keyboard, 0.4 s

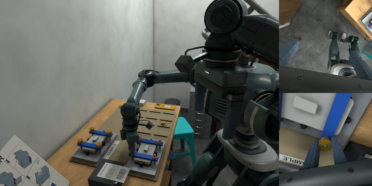R -53 574 687, -1 100 0, 26 0 -97, 25. L 155 214 360, 0 100 0, -18 0 98, 110. Base. Camera 649, -1 39 92, 100 3 0

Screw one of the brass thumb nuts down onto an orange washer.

R> e46 x2
